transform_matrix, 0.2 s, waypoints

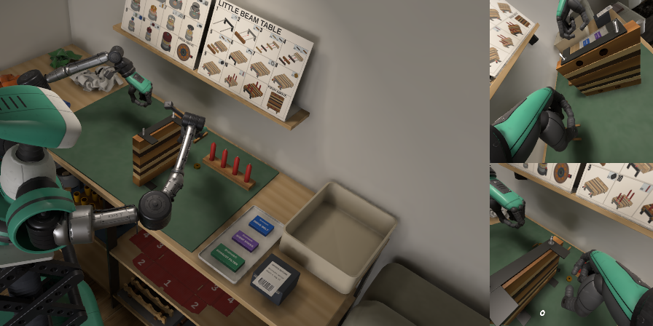R 612 89 1064, -23 27 -94, 77 64 0, 12, tips 17 28 106, 17 66 108, 6 44 74, -10 40 66, -22 39 59. L 538 352 1031, 0 0 -100, -74 67 0, 0, tips 17 -40 106, 19 -51 107, 7 -44 67, -10 -41 60, -22 -40 55. Base. Camera 45 -1182 2232, 41 62 -67, 89 -44 14
right matrix: -0.601 0.767 -0.225 0.612 0.718 0.642 0.271 0.089 0.352 0.001 -0.936 1.064; gripper: 0.012; thumb: 0.017 0.028 0.106; index: 0.017 0.066 0.108; middle: 0.006 0.044 0.074; ring: -0.010 0.040 0.066; little: -0.022 0.039 0.059
left matrix: -0.670 -0.742 0.001 0.538 -0.742 0.670 0.000 0.352 -0.001 -0.001 -1.000 1.031; gripper: 0.000; thumb: 0.017 -0.040 0.106; index: 0.019 -0.051 0.107; middle: 0.007 -0.044 0.067; ring: -0.010 -0.041 0.060; little: -0.022 -0.040 0.055
base: 0.000 0.000 0.000

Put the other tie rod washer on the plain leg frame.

right matrix: -0.641 0.729 -0.240 0.602 0.681 0.685 0.259 0.078 0.353 0.002 -0.936 1.004; gripper: 0.013; little: -0.021 0.039 0.059
left matrix: -0.670 -0.742 0.001 0.537 -0.742 0.670 0.001 0.351 -0.001 0.000 -1.000 1.031; thumb: 0.017 -0.041 0.105; index: 0.019 -0.050 0.106; little: -0.021 -0.040 0.055
